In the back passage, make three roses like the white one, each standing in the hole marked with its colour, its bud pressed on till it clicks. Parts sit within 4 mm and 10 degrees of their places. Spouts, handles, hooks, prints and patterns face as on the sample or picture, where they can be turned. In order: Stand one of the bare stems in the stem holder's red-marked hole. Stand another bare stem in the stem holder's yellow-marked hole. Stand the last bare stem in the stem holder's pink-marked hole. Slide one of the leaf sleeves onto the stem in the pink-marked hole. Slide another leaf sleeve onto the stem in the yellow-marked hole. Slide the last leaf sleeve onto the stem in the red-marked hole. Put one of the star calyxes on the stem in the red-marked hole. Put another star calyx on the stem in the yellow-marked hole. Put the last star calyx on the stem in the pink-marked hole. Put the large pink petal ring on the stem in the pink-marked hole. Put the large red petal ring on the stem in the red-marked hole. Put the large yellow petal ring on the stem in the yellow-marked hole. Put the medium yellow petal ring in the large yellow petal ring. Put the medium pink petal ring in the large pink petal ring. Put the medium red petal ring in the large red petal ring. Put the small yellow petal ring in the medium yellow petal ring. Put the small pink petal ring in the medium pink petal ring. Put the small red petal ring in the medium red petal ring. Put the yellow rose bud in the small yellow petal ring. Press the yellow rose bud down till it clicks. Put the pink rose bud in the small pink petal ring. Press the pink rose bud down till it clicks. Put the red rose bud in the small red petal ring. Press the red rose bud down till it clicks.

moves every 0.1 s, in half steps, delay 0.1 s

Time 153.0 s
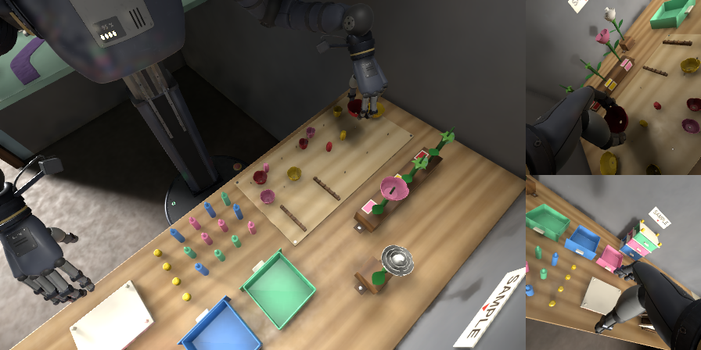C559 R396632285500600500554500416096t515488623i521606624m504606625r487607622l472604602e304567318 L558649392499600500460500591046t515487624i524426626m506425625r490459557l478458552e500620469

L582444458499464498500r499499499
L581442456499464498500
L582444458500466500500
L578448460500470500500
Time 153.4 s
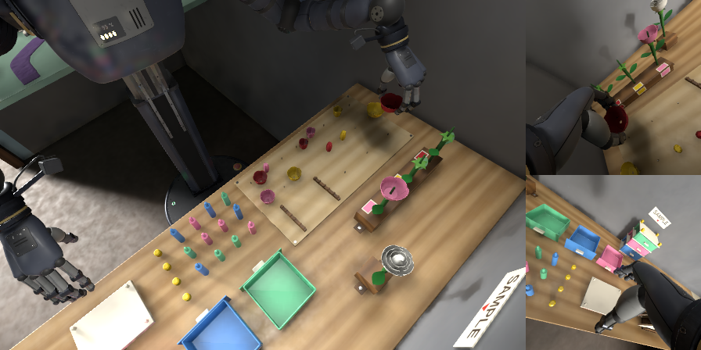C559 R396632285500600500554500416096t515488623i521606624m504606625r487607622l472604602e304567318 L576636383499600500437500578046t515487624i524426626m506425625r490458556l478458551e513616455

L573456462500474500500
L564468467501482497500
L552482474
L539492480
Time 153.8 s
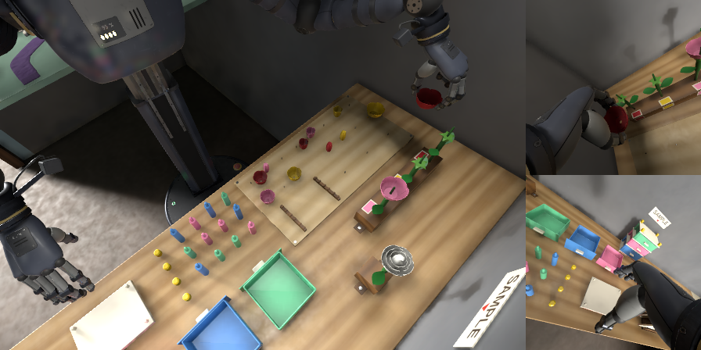C559 R396632285500600500554500416096t515488623i521606624m504606625r487607622l472604602e304567318 L591628376499600500425499566046t515487624i524426626m506425625r490458556l478458551e523610443

L528498485
L519500489
L515500493
L511500495
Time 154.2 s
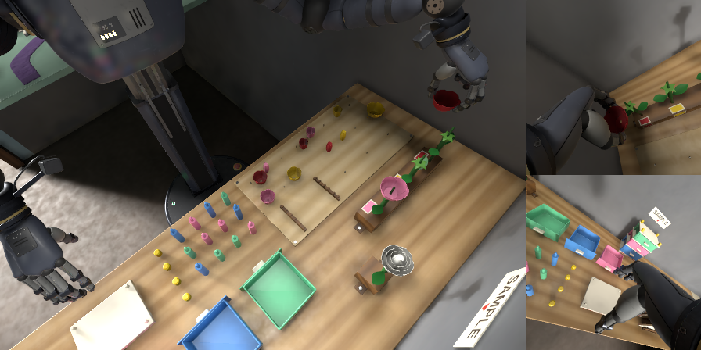C559 R396632285500600500554500416096t515488623i521606624m504606625r487607622l472604602e304567318 L597628373499600500425499566046t515487624i524426626m506425625r490458556l478458551e525608440

hold
hold
hold
hold
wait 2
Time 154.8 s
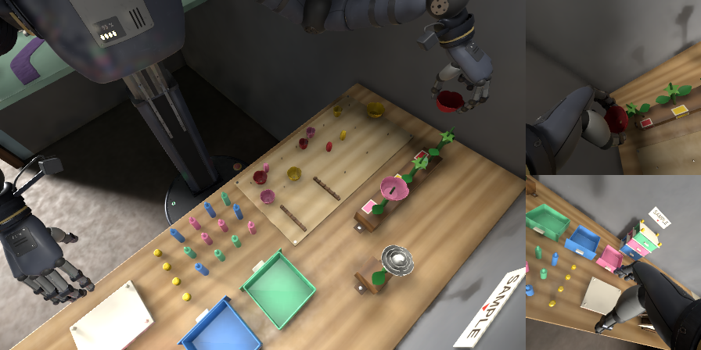C559 R396632285500600500554500416096t515488623i521606624m504606625r487607622l472604602e304567318 L598628373500600500425500566046t515487624i524426626m506425625r490458556l478458551e525607439

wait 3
L502498495
L503498488
L506500475500502500500
L510502465
L514502458498502501500
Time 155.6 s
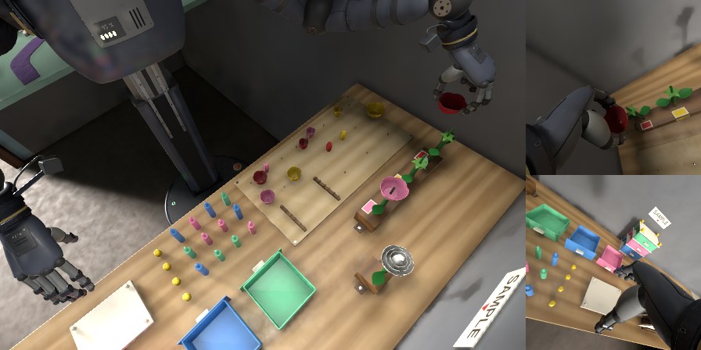C559 R396631285500600500554500416096t515488623i521606624m504606625r487607622l472604602e304567318 L599628369500600500426500567046t515487624i524426626m506425625r489458556l478458551e527606434

L512504459498502501500
L509504472500502500500
L504506485
L499510494
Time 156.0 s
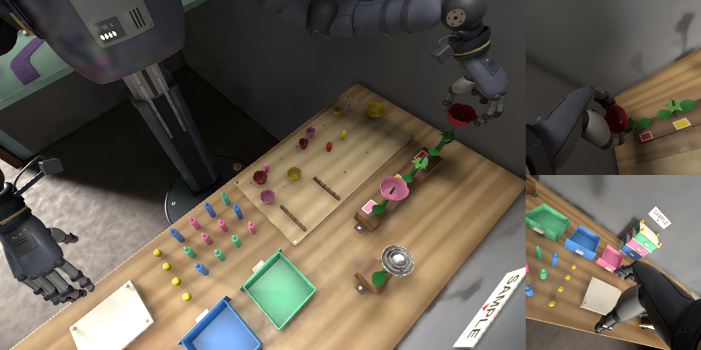C559 R396632285500600500554500416096t515488623i521606624m504606625r487607622l472604602e304567318 L602629362499600500427499568046t515487624i524426626m506425625r490458556l478458551e528604429

L499514498
L500516500
L500516500
L501518502
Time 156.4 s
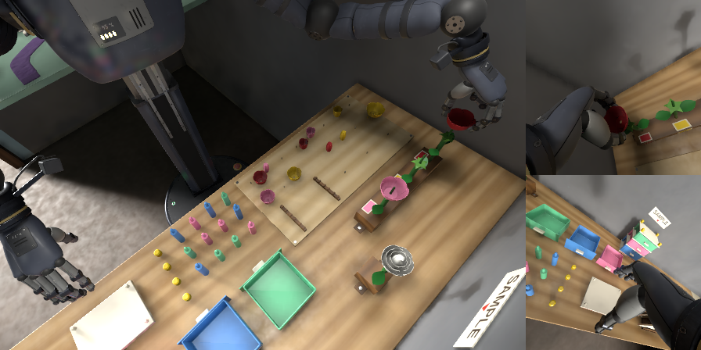C559 R396632285500600500554500416096t515488623i521606624m504606625r487607622l472604602e304567318 L602632361499600500427499568046t515487624i524426626m506425625r490458556l478458551e527605428

L501522502
L498524501
L498524501
L498524501
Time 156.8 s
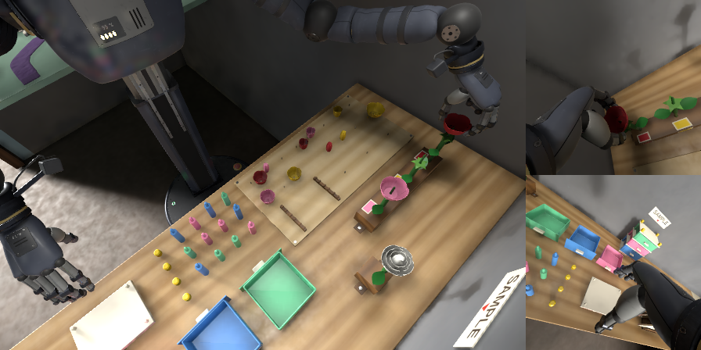C559 R396632285500600500554500416096t515488623i521606624m504606625r487607622l472604602e304567318 L601637361499600500427499568046t515487624i524426626m506425625r489458556l478458551e526607428

L500520500
L500512500
hold
hold
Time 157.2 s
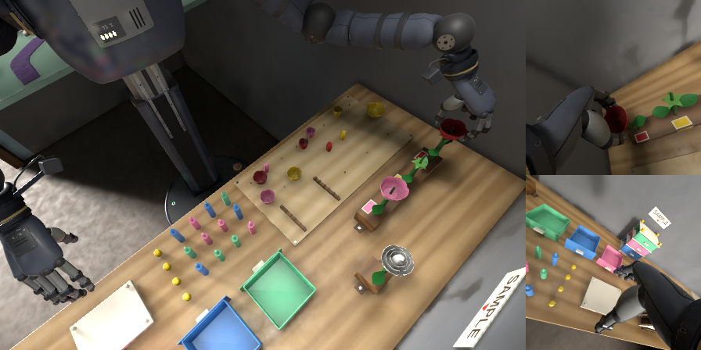C559 R396632285500600500554500416096t515488623i521606624m504606625r487607622l472604602e304567318 L601640361499600500427499568046t515487624i524426626m506425625r490458556l478458551e525607428

hold
Lt501494499i499504499m500503499
Lt501500500i500501500m500501500
Lt500501500i500498500m500498500
Lt500502500i500497500m500497500
Lt500503500i500496500m500495500
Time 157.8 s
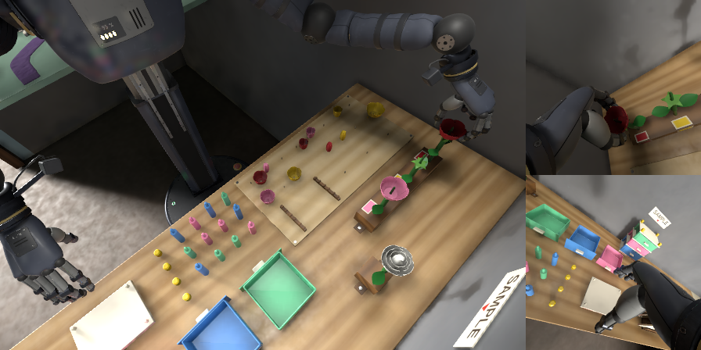C559 R396632285500600500554500416096t515488623i521606624m504606625r487607622l472604602e304567318 L601640361499600500427499568048t515489624i524425626m506425625r489458556l478458551e525607428

Lt500507500i500489500m500491500r500501502l500501501
Lt500505500m500491500r501503503l501503503
Lt500502500r500501506l500501504
Lt500499500r500501504l500501503
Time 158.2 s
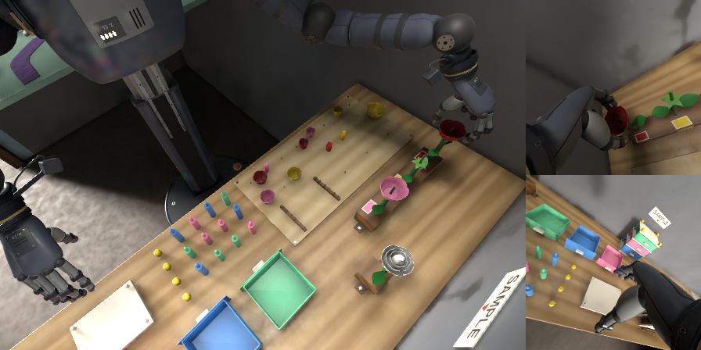C559 R396632285500600500554500416096t515488623i521606624m504606625r487607622l472604602e304567318 L601640361499600500427500568064t515494624i524414626m506415625r490460559l478460553e525607428

Lr500500503l500499504
L500492500r500500502l501501504
L501478502r500500502l501501504
L494460507r500500502
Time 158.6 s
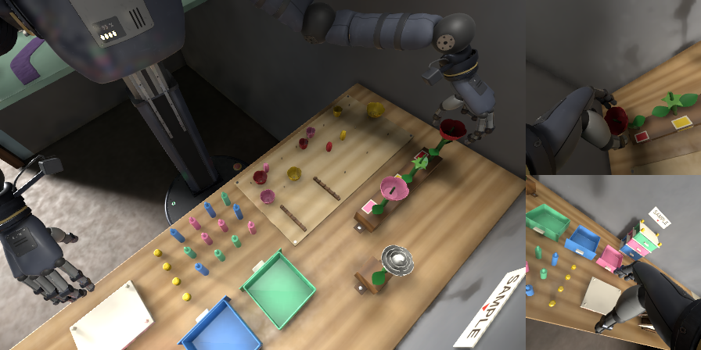C559 R396632285500600500554500416096t515488623i521606624m504606625r487607622l472604602e304567318 L602639361499600500427500568064t515493624i524413626m506414625r490460563l478460558e526607428

L484444518r500500502
L471452537r500500502
L455478565500502500500
L447502581
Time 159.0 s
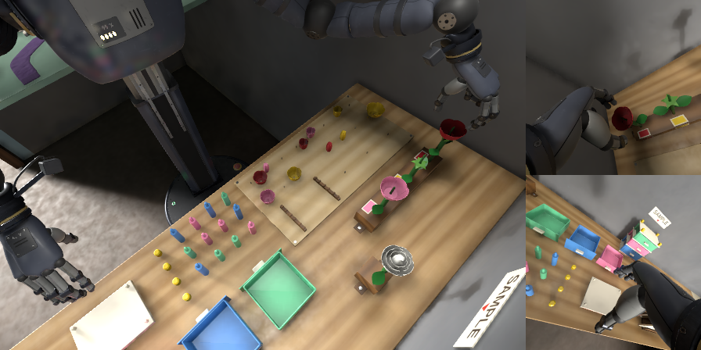C559 R396632285500600500554500416096t515488623i521606624m504606625r487607622l472604602e304567318 L597629367500600500427500568064t515493624i524413626m506414625r490460565l479461559e525608438

L450514589
L458528587501502502500e455528580
L466546584501504502500
L471562577
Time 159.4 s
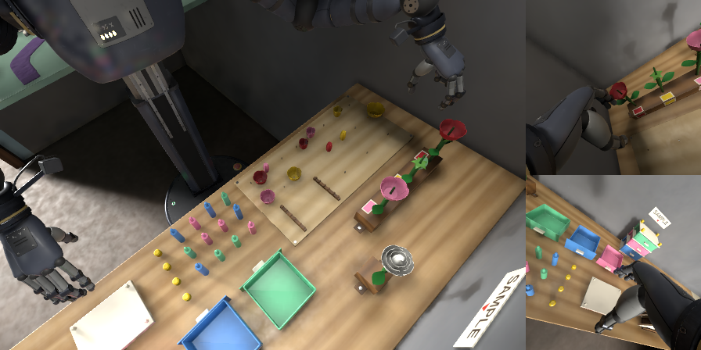C559 R396631285500600500554500416096t515488623i521606624m504606625r487607622l472604602e304567318 L587633385500600499428500569064t515493624i524413626m506414625r490460566l479461559e515614456

L476570572500502500500
L480574566500502500500
L482576563500502500500
L482578563500502500500
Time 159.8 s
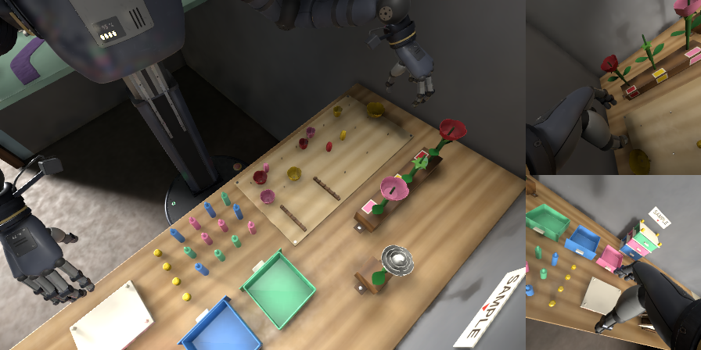C559 R396631285500600500554500416096t515488623i521606624m504606625r487607622l472604602e304567318 L581648400500600499429500571064t515493624i524413626m506414625r490460566l479461559e503619466

L482578561
L482568557502502499500
L484552547
L489536534
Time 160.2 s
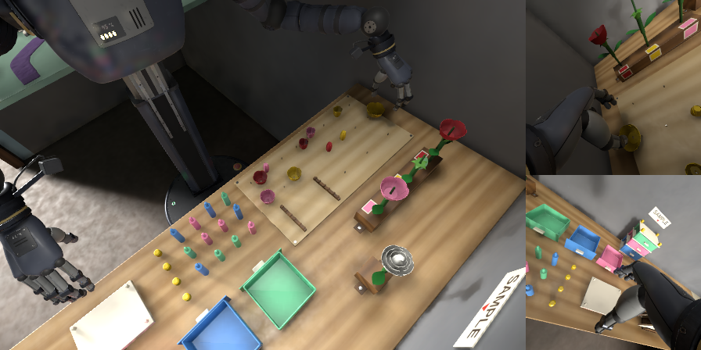C559 R396632285500600500554500416096t515488623i521606624m504606625r487607622l472604602e304567318 L578662412500600499430500572064t515493624i524413626m506414625r490460566l479461559e495621471

L494522520
L496510511
hold
L500500500
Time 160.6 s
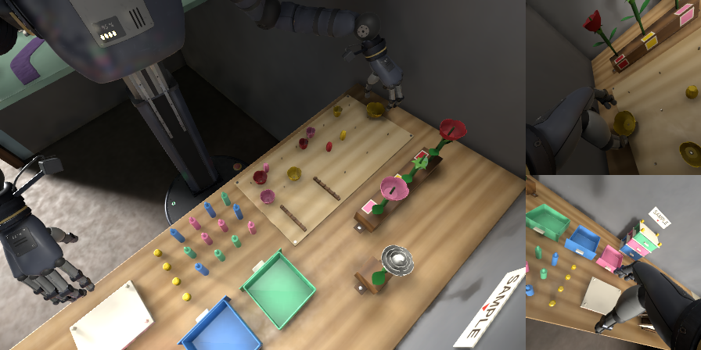C559 R396632285500600500554500416096t515488623i521606624m504606625r487607622l472604602e304567318 L576668417500600500430500572064t515493624i524413626m506414625r490460566l479461559e491622474

L500500500
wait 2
L500512500
L500524500
L498536501
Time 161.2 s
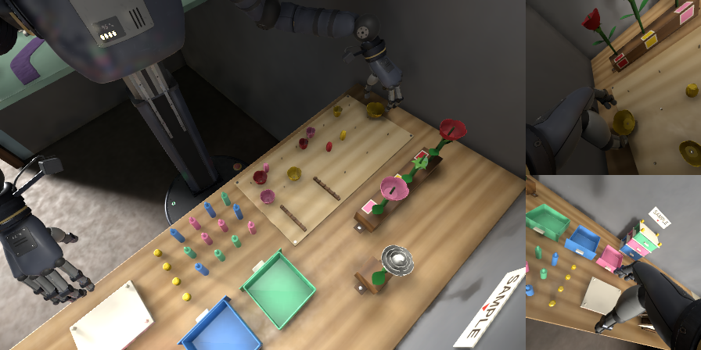C559 R396632285500600500554500416096t515488623i521606624m504606625r487607622l472604602e304567318 L576671417500600500430500572064t515493624i524413626m506414625r490460566l479461559e491622473

L500540500
L500536500
L499526498
L497514499
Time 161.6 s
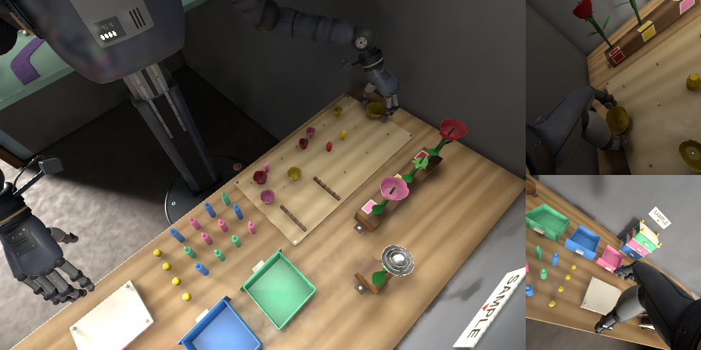C559 R396632285500600500554500416096t515488623i521606624m504606625r487607622l472604602e304567318 L576678417500600500430500572064t515493624i524413626m506414625r490460566l479461559e490624471

hold
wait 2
Lt500495500i500503499m500505500
hold
Lt500495500i500504500m500505500
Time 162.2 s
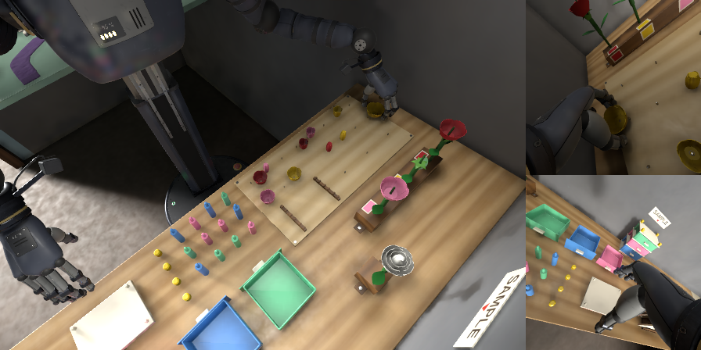C559 R396632285500600500554500416096t515488623i521606624m504606625r487607622l472604602e304567318 L576679417500600500430500572060t515491624i524415625m506416625r490460566l479461559e490624471

Lt500496500i500505500m500505500
Lt500496500i500506500m500505500
Lt500496500i500505500m500505500
Lt500496500i500505500m500505500
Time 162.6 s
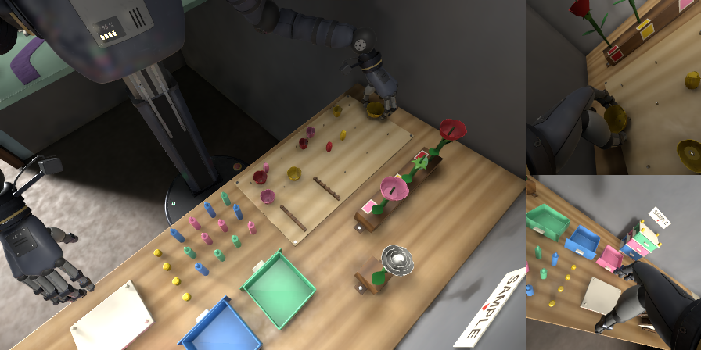C559 R396632285500600500554500416096t515488623i521606624m504606625r487607622l472604602e304567318 L576678417500600500430500572049t515486624i524421625m506422625r490460566l479461559e490624471

Lt500501500i500505500m500499500
Li500501500m500499500
Lt500495500i499501500m500502500
Lt500489499i499502500m500505499r500499498l500499498
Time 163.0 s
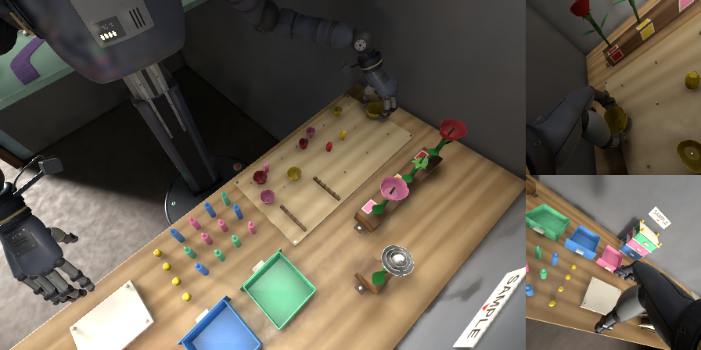C559 R396632285500600500554500416096t515488623i521606624m504606625r487607622l472604602e304567318 L576678417500600500430500572049t515487624i524424625m506422625r490460566l479461559e490624471

Lt501486498i499505499m500507498r500500497l501500497
L500492500l501500497
L500478500i500507499m500507498r500500497l501499498
L501456497501502502500m500507499r500500497l501500498e507494506
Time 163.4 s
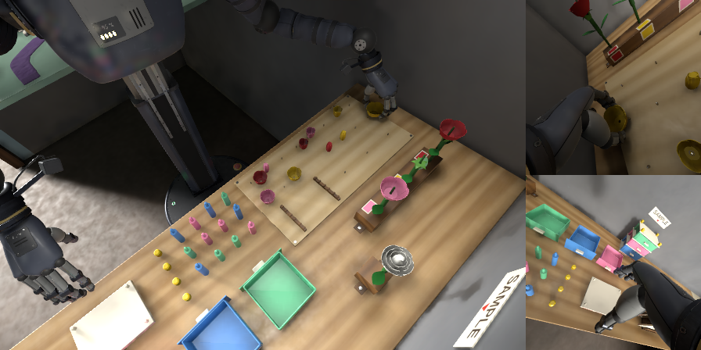C559 R396632285500600500554500416096t515488623i521606624m504606625r487607622l472604602e304567318 L576677417500600500430500572045t516484624i524424625m506424625r490460563l479461557e490624472

L500434491t500488499l500500498
L502420475498502501500r500500497l500500498
L503418453500504500500
L503424433500506500500i499505499r500499497l500499498
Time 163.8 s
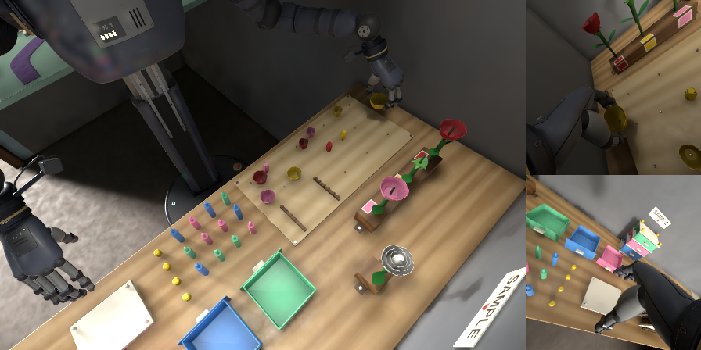C559 R396631285500600500554500416096t515488623i521606624m504606625r487607622l472604602e304567318 L576663413500600499431500573045t515485624i524425625m506424625r490460560l479460554e495621472

L503434420500508500500
L503440415500508500500
L505440414500508500500r500499499l500499498
L503440415498508501500
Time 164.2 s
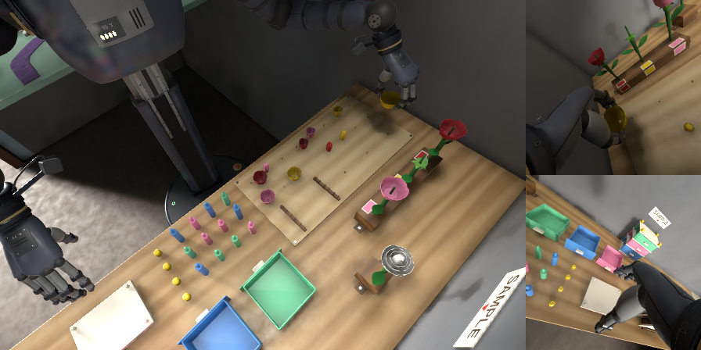C559 R396632285500600500554500416096t515488623i521606624m504606625r487607622l472604602e304567318 L577649396500600500436500576045t515484624i524424625m506424625r490459557l479459552e506618464

L503442415498508501500
L502442413500510500500r499499499
L504440412500508500500
L504446417498508501500
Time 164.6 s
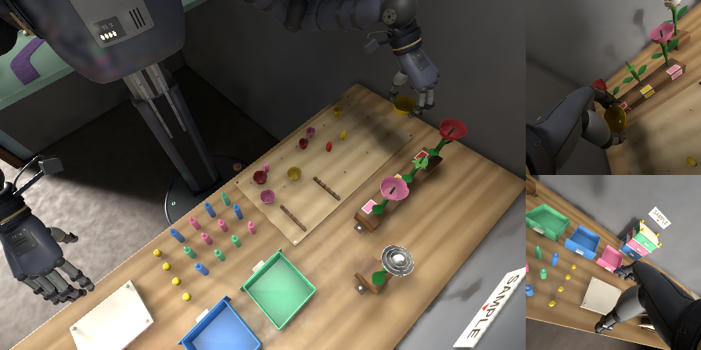C559 R396631285500600500554500416096t515488623i521606624m504606625r487607622l472604602e304567318 L578636378500600500441500581045t515484624i524424625m506424625r490458556l478459551e517614451

L503456424498506501500
L501470434
L501484445
L501496458
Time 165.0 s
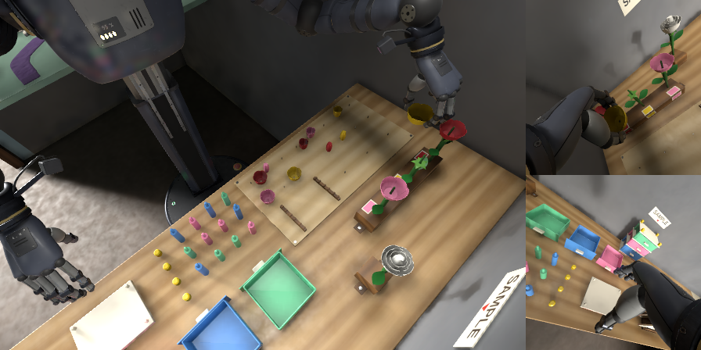C559 R396632285500600500554500416096t515488623i521606624m504606625r487607622l472604602e304567318 L579628362499600500443500582045t515484624i524424625m506424625r490458556l478458551e523610439

L502498471
L502498479
L500500485
L500500489
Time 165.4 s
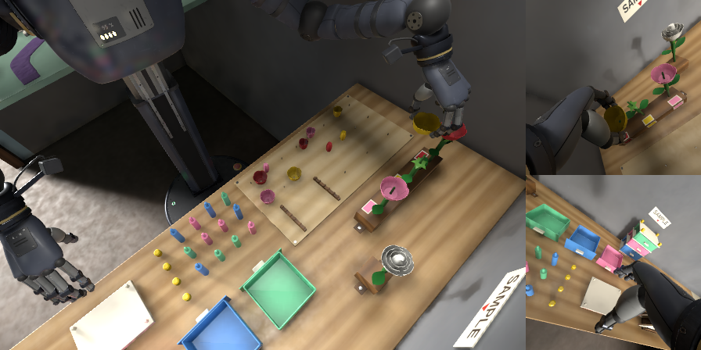C559 R396632285500600500554500416096t515488623i521606624m504606625r487607622l472604602e304567318 L579627356499600500443500582045t515484624i524424625m506424625r490458556l478459551e523610435

hold
hold
hold
hold
L500500500
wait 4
L500500496
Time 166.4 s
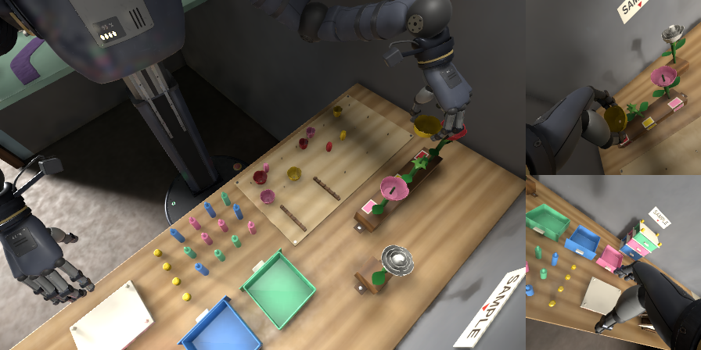C559 R396632285500600500554500416096t515488623i521606624m504606625r487607622l472604602e304567318 L579627354499600499443500582045t515484624i524424625m506424625r490458556l478459551e523610434

L500500489502502499500
L500500476
L501502462502502499500
L500504456502502499500
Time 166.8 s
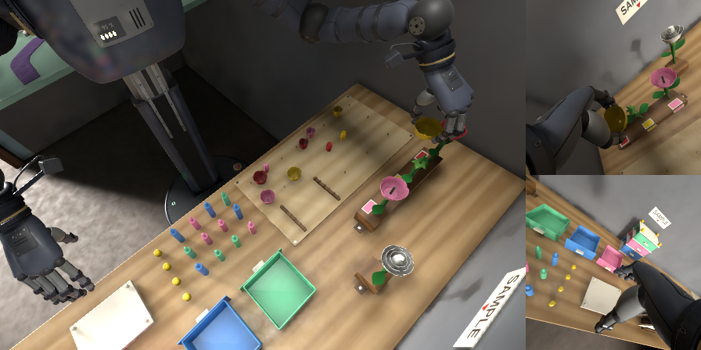C559 R396631285500600500554500416096t515488623i521606624m504606625r487607622l472604602e304567318 L579627351499600500444499583045t515484624i524424625m506424625r490458556l478459551e524609429

L500506456502504499500
L499508470
L499510483
L500510496
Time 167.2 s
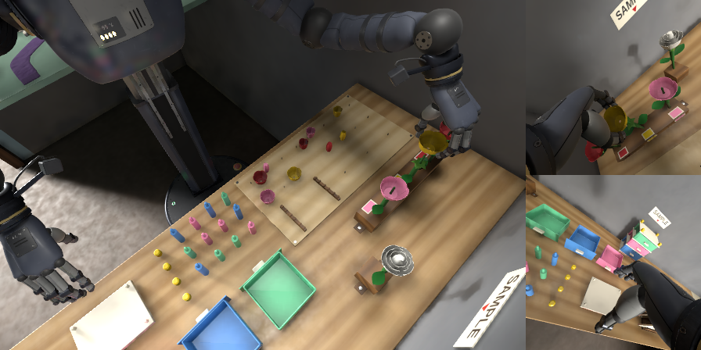C559 R396632285500600500554500416096t515488623i521606624m504606625r487607622l472604602e304567318 L579629343500600502446498584045t515484624i524424625m506424625r490458556l478459551e524608423

L500512500
L500516500
L500518500
L500520500
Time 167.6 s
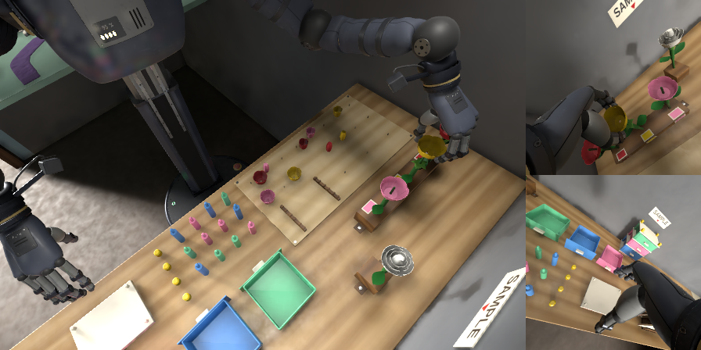C559 R396632285500600500554500416096t515488623i521606624m504606625r487607622l472604602e304567318 L580632343500600501446499584045t515484624i524424625m506424625r490458556l478459551e523609424

L500522500
L500524500
L499524503
L499524503
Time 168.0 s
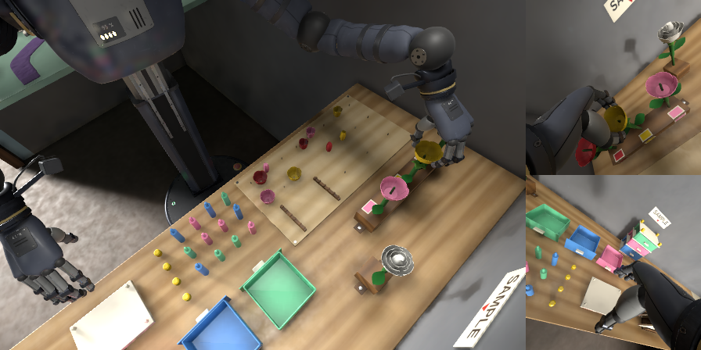C559 R396632285500600500554500416096t515488623i521606624m504606625r487607622l472604602e304567318 L580637343500600502446499584045t515484624i524424625m506424625r490458556l478459551e522611424

L500520500
L500512500
L500504500
hold
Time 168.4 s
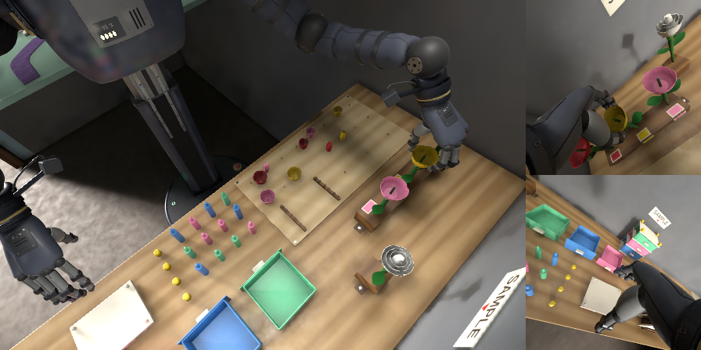C559 R396632285500600500554500416096t515488623i521606624m504606625r487607622l472604602e304567318 L579641343500600502446499584045t515484624i524424625m506424625r490458556l478459551e521612424

hold
Lt500494499i500502500m500503499
Lt499500500i500501500m500501500
Lt500502500i500498500m500498500
Lt500503500i500497500m500497500
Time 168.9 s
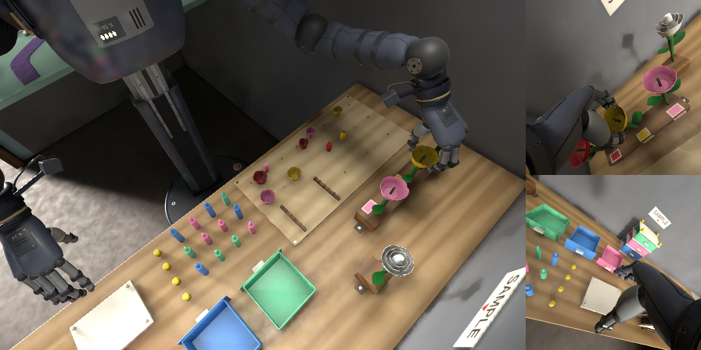C559 R396632285500600500554500416096t515488623i521606624m504606625r487607622l472604602e304567318 L579641343500600502446499584048t515486624i524424625m506423625r490458556l478459551e521612424

Lt500503500i500496500m500496500
Lt500506500i500493500m500493500r500501502l500501501
Lt500504500i500494500m500494500r501503503l501502505
Li500495500r500501506l500501504
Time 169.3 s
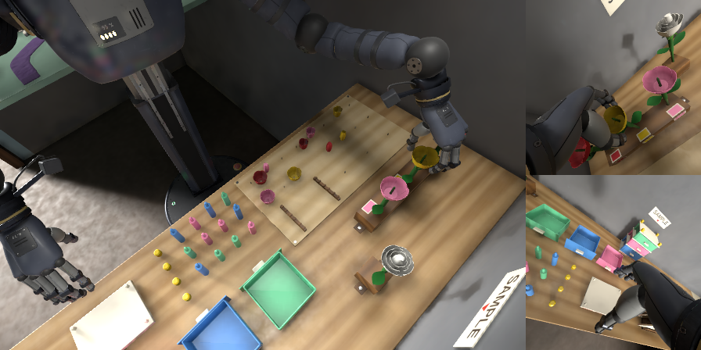C559 R396632285500600500554500416096t515488623i521606624m504606625r487607622l472604602e304567318 L579641343500600501446499584060t515491624i524417625m506416625r490459558l478460552e521612424

Ll501502504
Lr500500503l500501504
L500490500r500500502l501501504
L500474500r500500502l500499503
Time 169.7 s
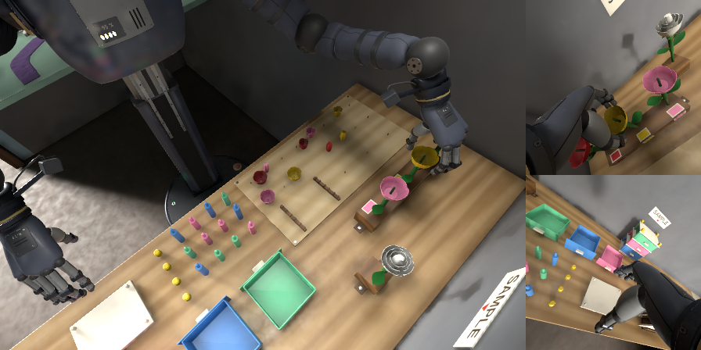C559 R396632285500600500554500416096t515488623i521606624m504606625r487607622l472604602e304567318 L579640343500600502446499584062t515492624i524415625m506415625r490460562l478461557e521612424

L493456510r500500502l500500502
L478446525r500500502l500500501
L453458541r500500502e492514541
L426488551500498500500e474532558
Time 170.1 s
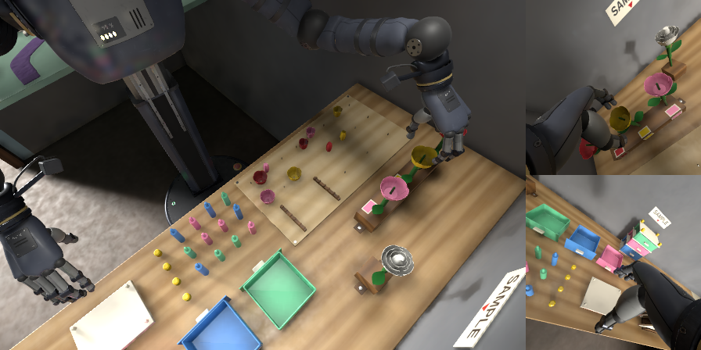C559 R396632285500600500554500416096t515488623i521606624m504606625r487607622l472604602e304567318 L574630347500600501446499584062t515492624i524415625m506415625r490460565l478461560e522612429

L410516548500496500500
L401532534500494500500
L398542522501494502500
L399550515501494502500
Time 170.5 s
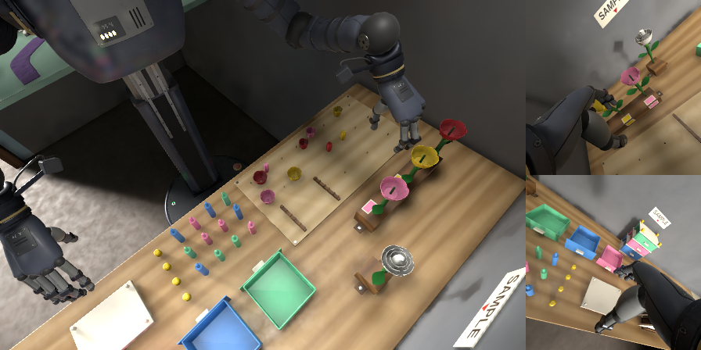C559 R396631285500600500554500416096t515488623i521606624m504606625r487607622l472604602e304567318 L557634355501600501443500582062t515492624i524415625m506415625r490460566l478461560e515618439

L400554512501494502500
L404558511500494500500
L406560510498492501500
L406562510498492501500
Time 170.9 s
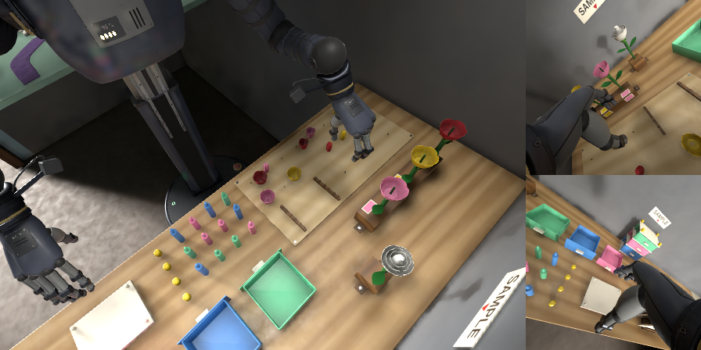C559 R396632285500600500554500416096t515488623i521606624m504606625r487607622l472604602e304567318 L536646357501600501439500579062t515492624i524415625m506415625r490460566l478461560e502627447

L407562507500494500500
L408562506500496500500
L419558506500496500500
L433552508
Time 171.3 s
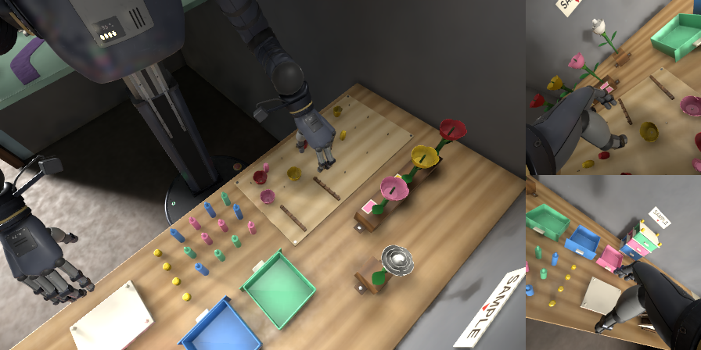C559 R396632285500600500554500416096t515488623i521606624m504606625r487607622l472604602e304567318 L516660358501600500435501576062t515492624i524415625m506415625r490460566l478461560e486633453

L451538507
L469526505
L486514502
hold
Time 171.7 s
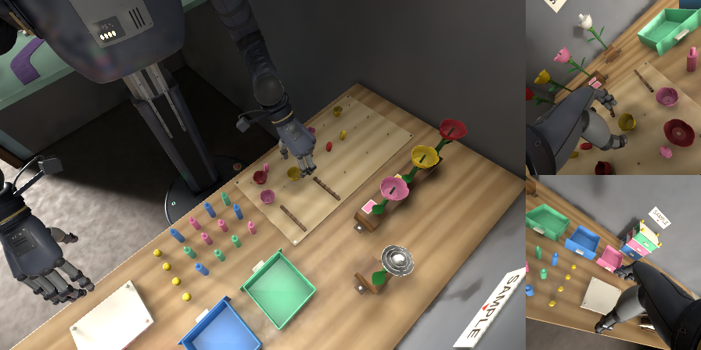C559 R396632285500600500554500416096t515488623i521606624m504606625r487607622l472604602e304567318 L506667360501600500435500576062t515492624i524415625m506415625r490460566l478461560e477634456

hold
hold
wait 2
L502512499501498502500t500495500i500506500m500505500
L501524497
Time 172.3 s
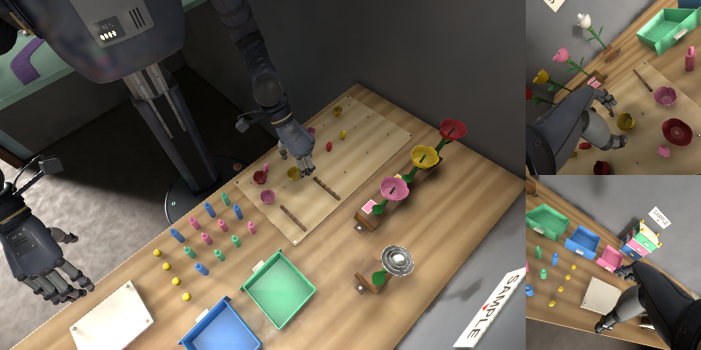C559 R396632285500600500554500416096t515488623i521606624m504606625r487607622l472604602e304567318 L506667359500600500435500576062t515492624i524415625m506415625r490460566l478461560e476635456

L501536497t500495500m500505500
L499540498t500498500i500501500m500501500
L500534500498498501500t500494499i499503500m500503499r500500499l501500499
L498526501t500499500i500501500m500501500r500500501l501500500
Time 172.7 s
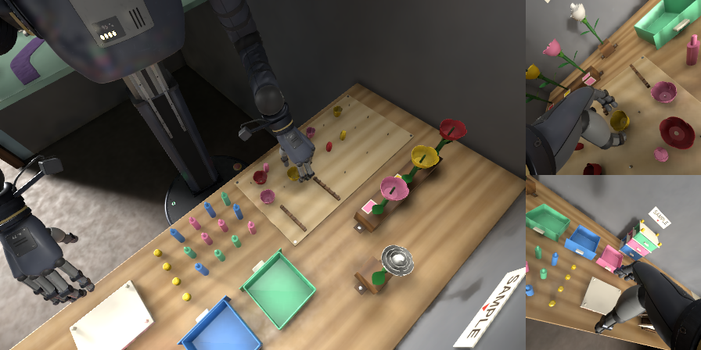C559 R396632285500600500554500416096t515488623i521606624m504606625r487607622l472604602e304567318 L506676359499600500434500575050t515486624i524421625m506420625r490460566l479461560e474635456

L498514501500500500500t500495500i500503500m500504500r500500499l500500499
L500504500t500501500i500499500m500500501r500500501l500500501
Lt500501500m500499500
hold
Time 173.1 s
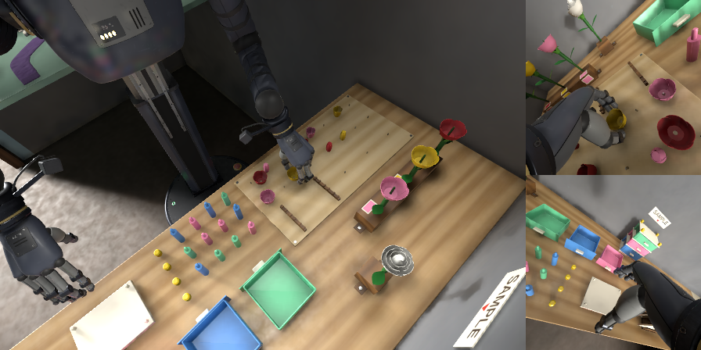C559 R396632285500600500554500416096t515488623i521606624m504606625r487607622l472604602e304567318 L506678359499600500434500575047t515484624i524422625m506422626r490460566l479461560e474635456

Lt500496500i500504500m500505499
Lm500505500
Li500505500m500505500
Lt500496500i500505500m500504500
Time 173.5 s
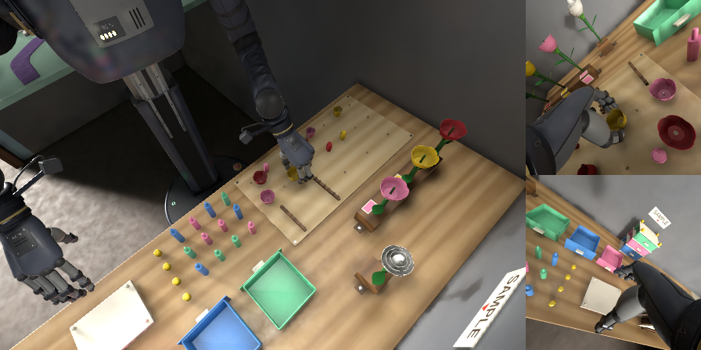C559 R396632285500600500554500416096t515488623i521606624m504606625r487607622l472604602e304567318 L506677359499600500434500575040t515481624i524425625m506426625r490460567l479461560e474635456

Li500505500m500505500
Lt500497500i500505500m500505500
Lt500501500i500501500m500499500
Lt500495499i500501499m500501499r500500499l500500499
